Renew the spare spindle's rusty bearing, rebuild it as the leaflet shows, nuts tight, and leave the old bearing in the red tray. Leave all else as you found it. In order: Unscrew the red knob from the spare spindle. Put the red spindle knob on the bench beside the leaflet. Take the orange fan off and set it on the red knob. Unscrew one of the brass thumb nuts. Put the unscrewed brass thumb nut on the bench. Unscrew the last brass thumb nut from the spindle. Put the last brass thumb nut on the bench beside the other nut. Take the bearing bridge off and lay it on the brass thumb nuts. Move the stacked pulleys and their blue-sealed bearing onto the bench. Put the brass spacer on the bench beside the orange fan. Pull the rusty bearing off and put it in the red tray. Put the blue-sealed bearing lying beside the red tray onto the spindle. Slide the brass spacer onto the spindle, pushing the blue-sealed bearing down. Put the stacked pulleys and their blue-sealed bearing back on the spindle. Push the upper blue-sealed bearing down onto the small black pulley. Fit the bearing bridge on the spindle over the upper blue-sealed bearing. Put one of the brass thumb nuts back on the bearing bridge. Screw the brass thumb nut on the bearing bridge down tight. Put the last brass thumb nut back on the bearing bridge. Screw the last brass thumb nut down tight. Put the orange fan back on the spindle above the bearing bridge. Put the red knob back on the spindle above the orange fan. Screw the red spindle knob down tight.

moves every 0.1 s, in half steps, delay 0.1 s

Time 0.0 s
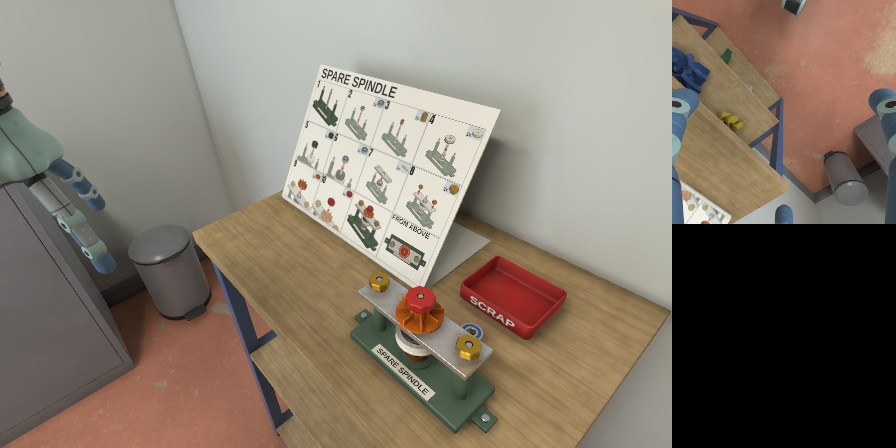C536 R418562337500600501413500550142t500418647i571541647m429541647e417491250

hold
B501502498
B505505495
B510511489
B515516483
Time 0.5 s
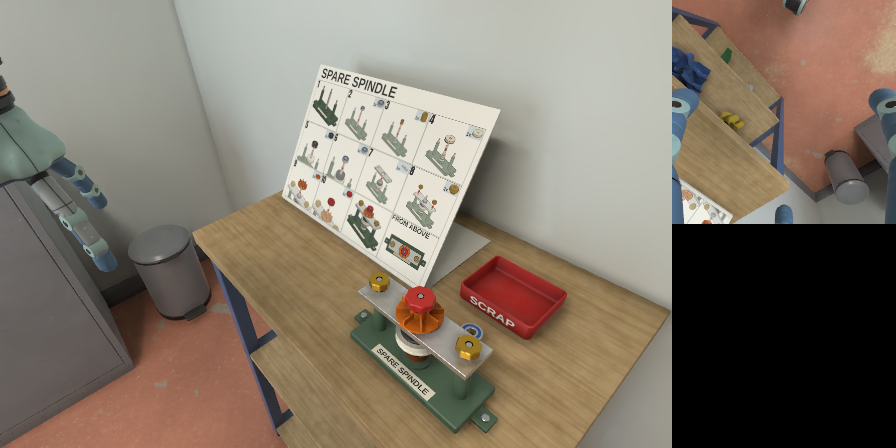C536 R419562339500600501414500551142t500418647i571541647m429541647e417491253

B519521479
B522525475
B525529471
B529532467
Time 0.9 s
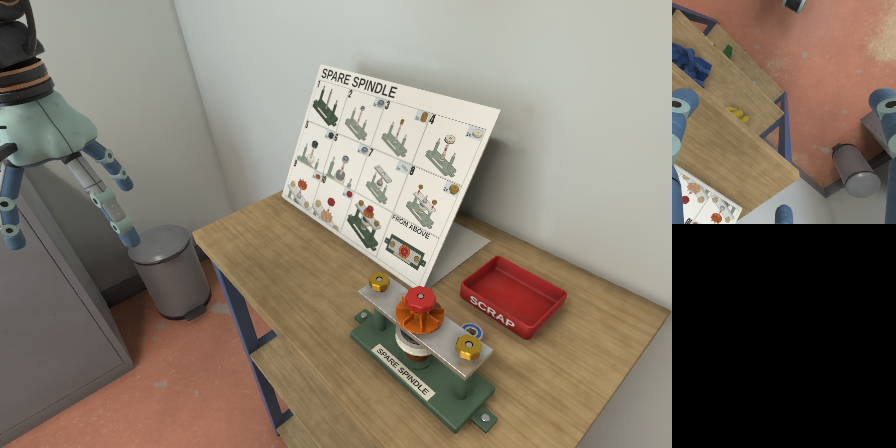C536 R423562352500600501418499557142t500418647i571541647m429541647e414491266

B531534465
B532535464
B533535463
B532534464
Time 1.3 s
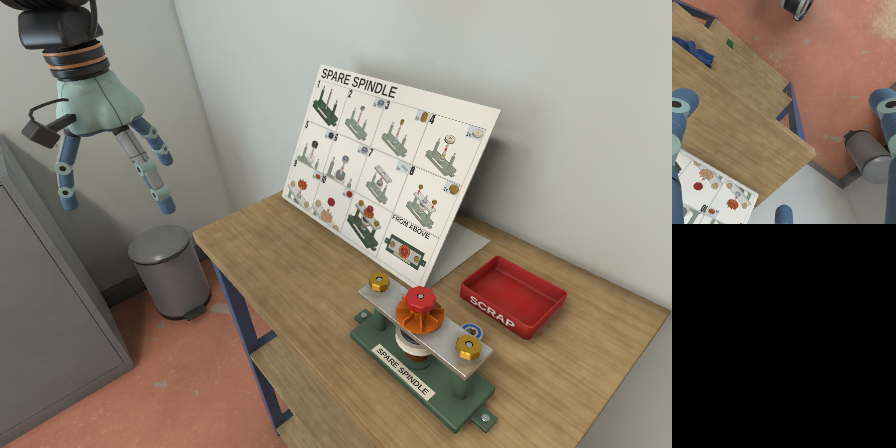C536 R429562371500600501425500566142t500418647i571541647m429541647e412491285

B531534465
B529533467
B526529471
B523525474
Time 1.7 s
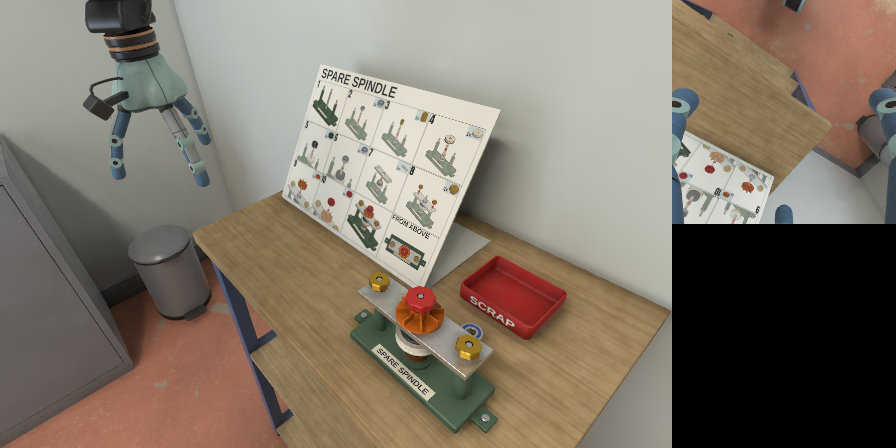C536 R438562387501600501432500573142t500418647i571541647m429541647e411491303

B519520478
B514516483
B510512488
B505506494
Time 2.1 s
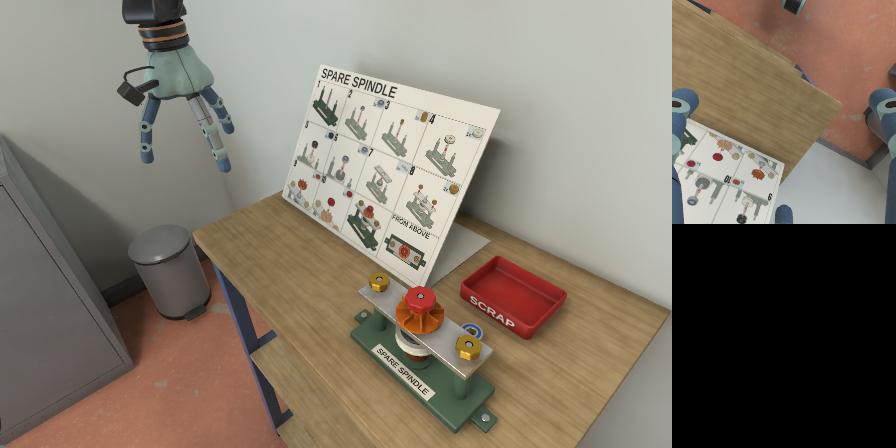C536 R443562395501600501436500577142t500418647i571541647m429541647e412491313

hold
hold
hold
hold
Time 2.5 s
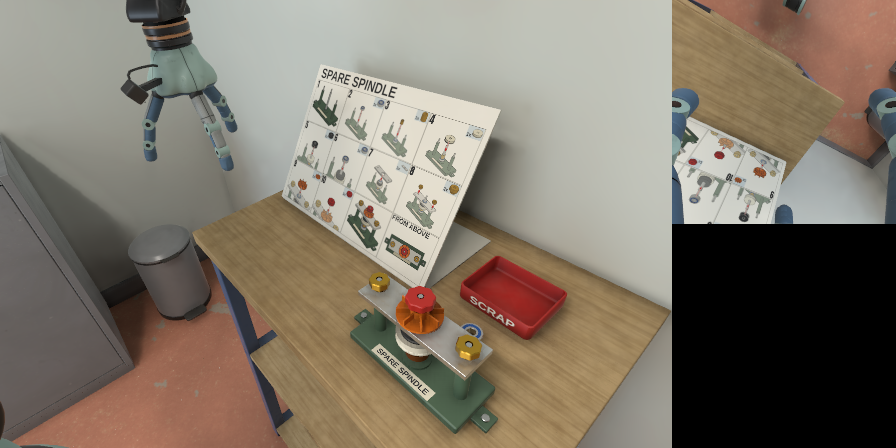C536 R443562394501600501436500577142t500418647i571541647m429541647e412491313

hold
hold
hold
R518502486498542500500t500512500i490494500m510494500
R539506469498586500500
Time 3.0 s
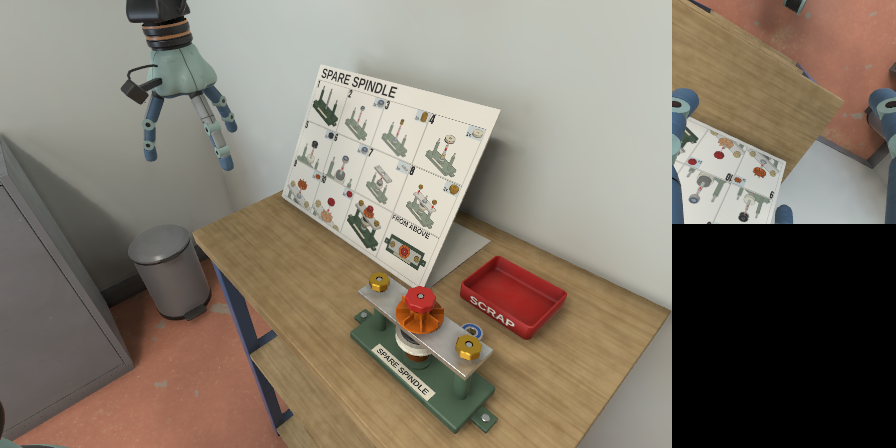C536 R444562394501600501438500579142t500418647i571541647m429541647e412491313

R551508457500602500500t500511500i491495500m509495500
R555508453500600500500t500507499i491495499m509495499
R556508451498602500500t500506500i491495500m509495500
R557508453498604500500t500505500i491495500m509495500
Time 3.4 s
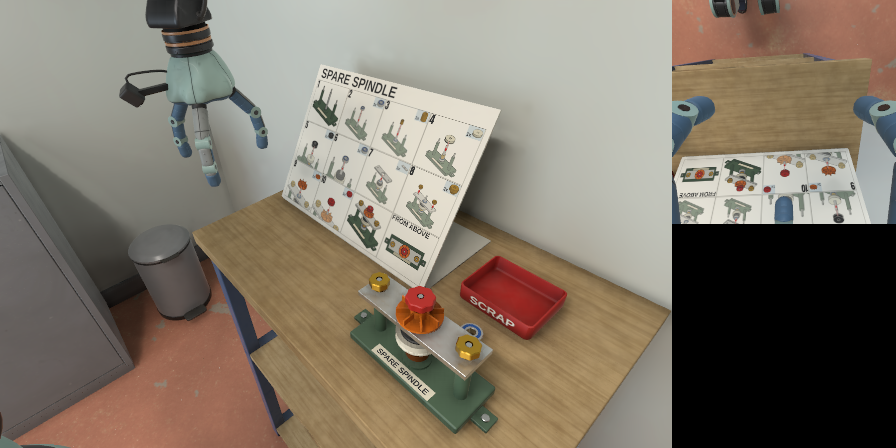C536 R455564385500600500509500600117t500433647i557533647m443533647e412490310

R557510453500604498500t500506500i490494500m510494500
R555510453500602498500t500507500i490494500m510494500
R556508451498602498500t500508500i490494500m510494500
R557508453498602500500t500508500i490494500m510494500
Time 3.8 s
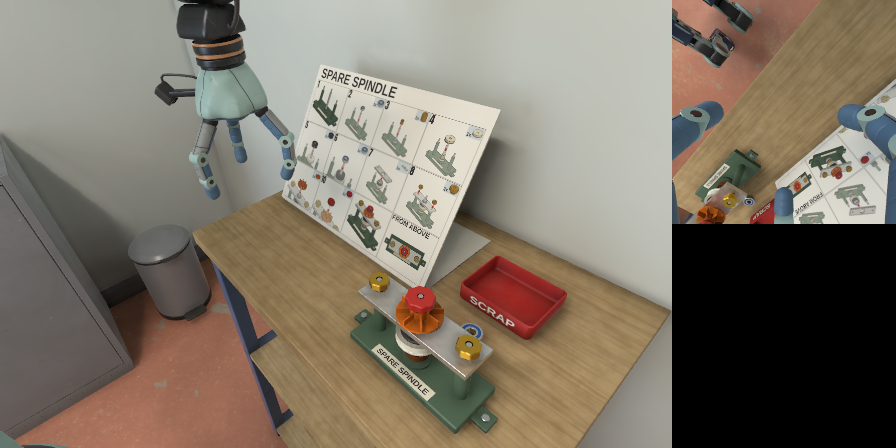C536 R467566375500600501576500565094t500440647i546526647m454526647e413490308

R557508453498602498500t500508500i490494500m510494500
R555508455498600498500t500508500i490494500m510494500
R555508455498600498500t500508500i490494500m510494500
R557510453498602498500t500511500i495497500m505497500
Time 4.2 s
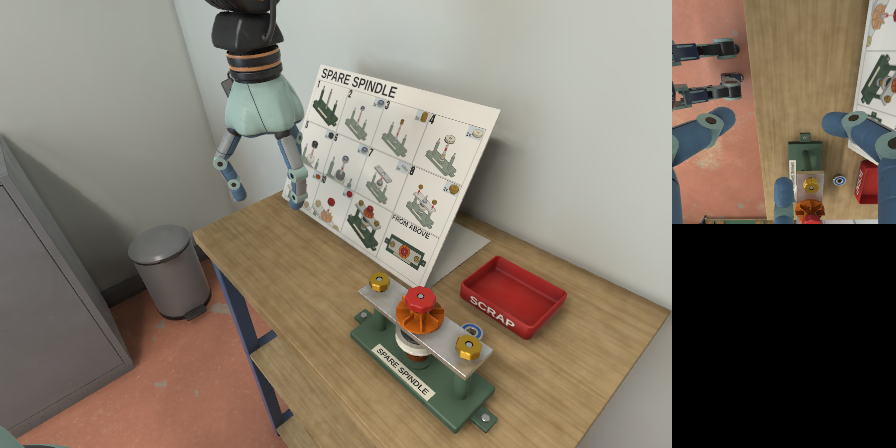C536 R479567364500600500600500494070t500450647i535520647m465520647e415491309

R557510453500602498500t500512500i495497500m505498500
R555510453500600498500t500512500
R555508453498602500500t500502500i494497499m506497499
R555508453498602500500t500505498i490494497m510494497
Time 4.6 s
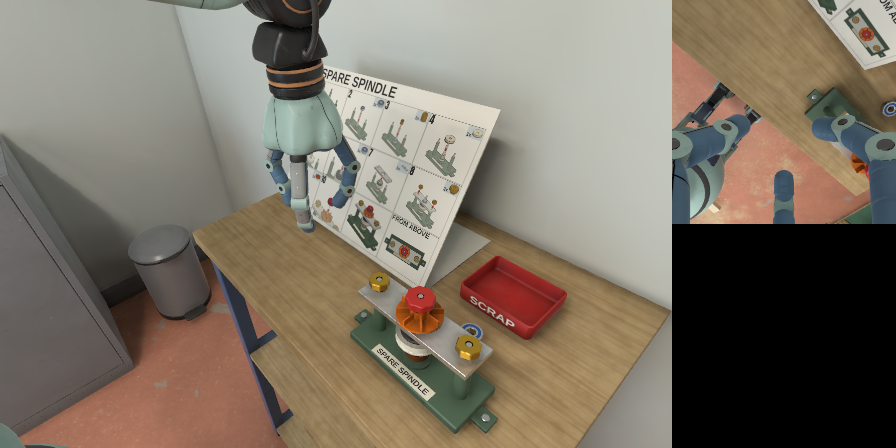C536 R491569354500600501568501427053t500464647i529517647m471517647e419492310

R557510453498602498500t500503500i500501500m500499500
R557510453498602498500i503502500m497501500
R557508453498602498500i505503501m495503501
R557510453498604500500
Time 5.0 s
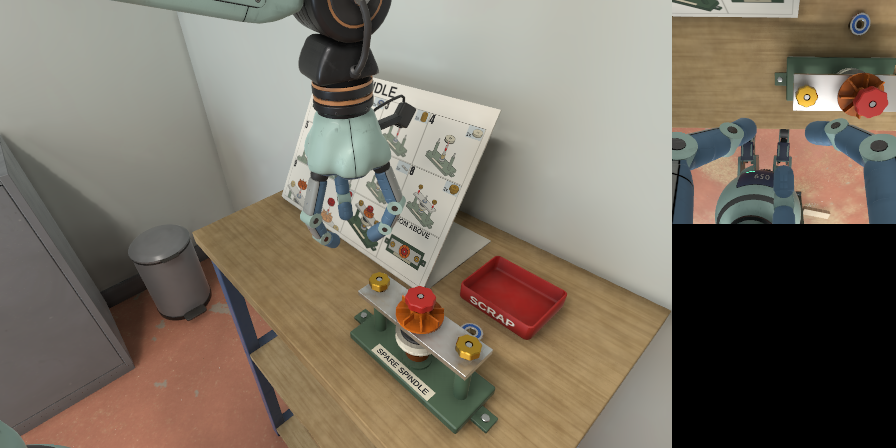C536 R504571344500600500498500400047t500467647i527516646m473515646e426494311

R555510453498602500500
R555508455498600498500
R549508460498600498500
R538508467498594498500
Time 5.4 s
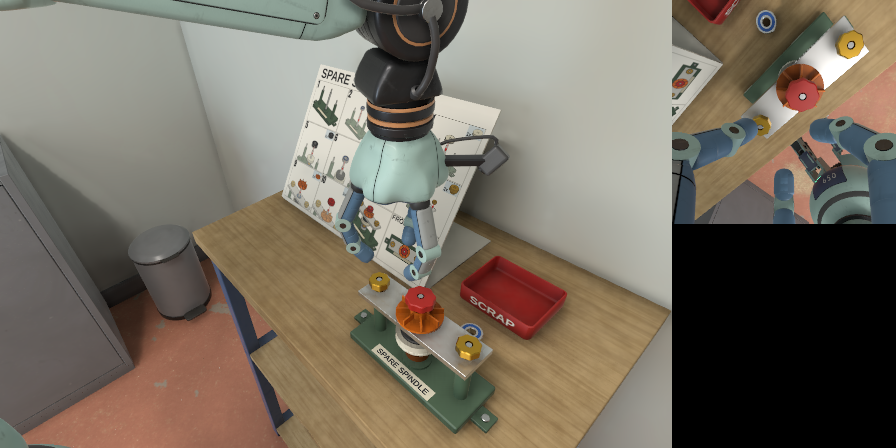C536 R516573334500600500429500429049t500467647i528516646m472516646e435497310

R522504481498560498500
R507500495500520500500
hold
hold
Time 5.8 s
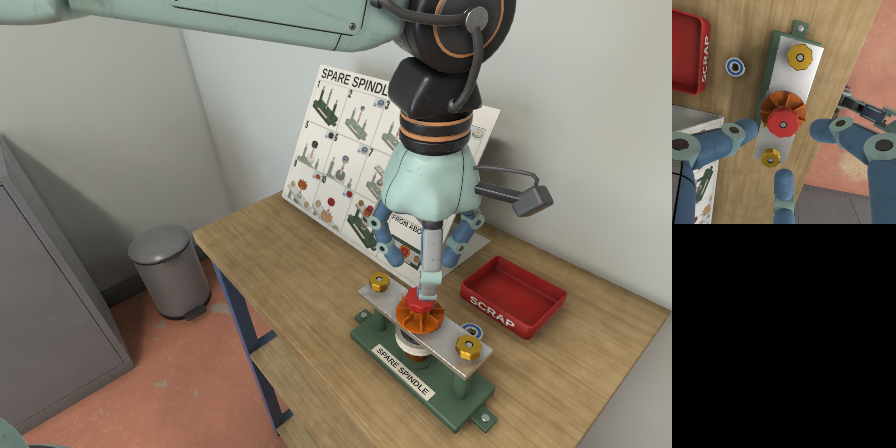C536 R520574330500600500409500459049t500467647i528516646m472516646e437499310

R500518500
R500536500498500498500
R500546502
R500546502
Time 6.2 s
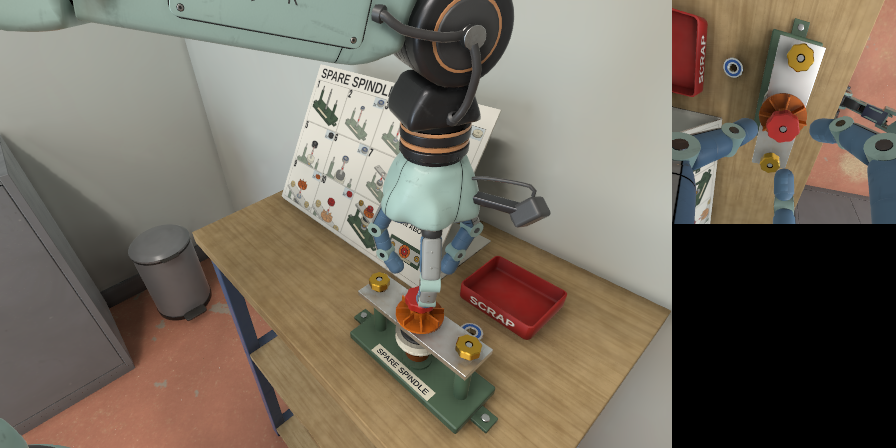C536 R520579330500600500409500459049t500467647i528516646m472516646e438499311

R500538500
R498524498
R500510500
R500504500
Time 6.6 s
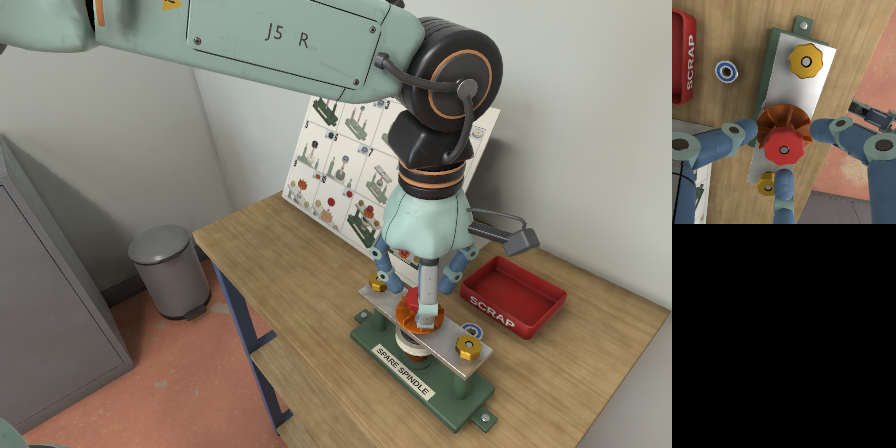C536 R520586330500600499409500459049t500467647i528516646m472516646e439500311

hold
hold
R500498500502492500500t500507499i496497500m504497500
R500500500502478502500t500513499i490494500m510494500
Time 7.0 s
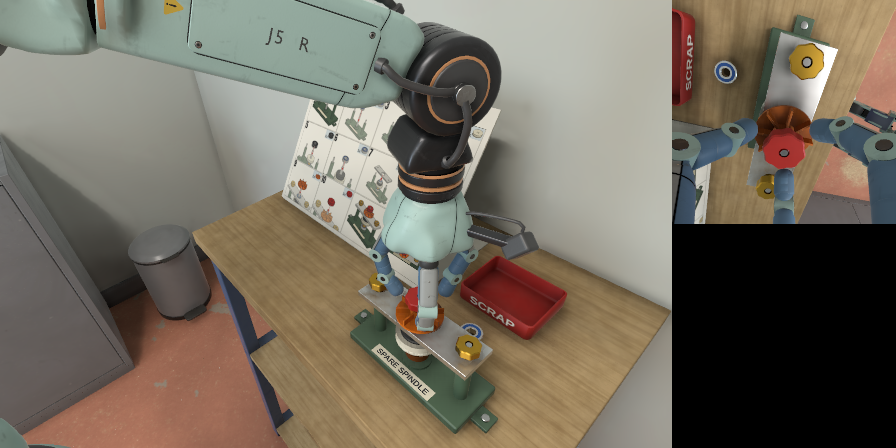C536 R520586330500600500409500458049t500467647i528516646m472516646e439500311

R498500500502440502500t500512500
R498500500502402500500t500511500i490494500m510494500
R498500500500386500500t500500499i499500499m501500499
R498500498500382500500t500505496i494496496m508498496
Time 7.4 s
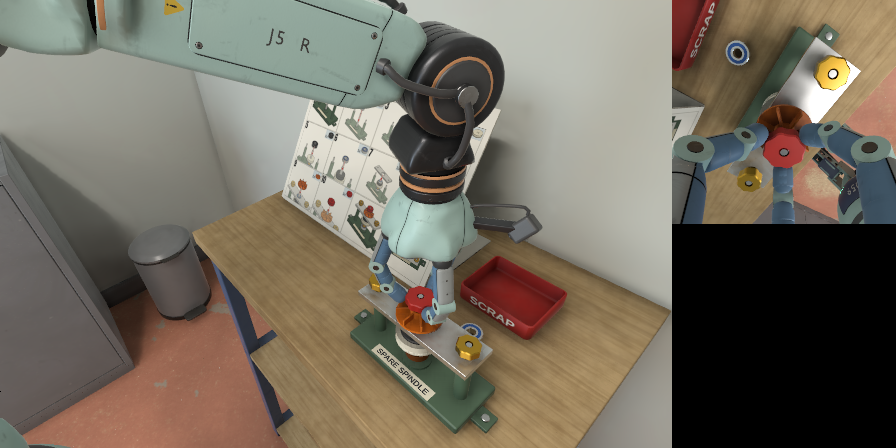C536 R520586331500600501443500418030t500477648i519512647m478509647e439500311

R500500498502382500500t500510494i489489492m516498492
R500498500502380500500t500512495i489488493m514495494
R498498500502380500500t500514494i489489493m516496493
R500498500502382500500i490485493m517500494
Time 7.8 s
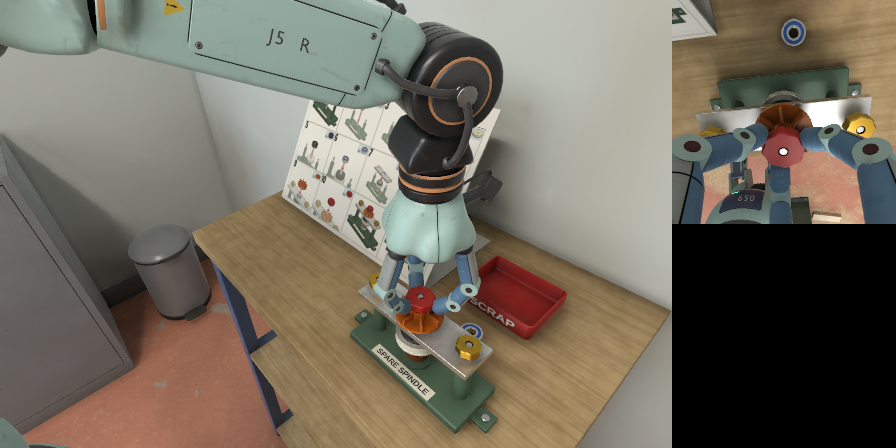C536 R520586331500600500527500404028t500478646i516515645m479505645e439500311

R502498500502382500500i492481493m518504494
R502498500502380500500i493479493m519505494
R502498500502378500500
R502498504502382500500
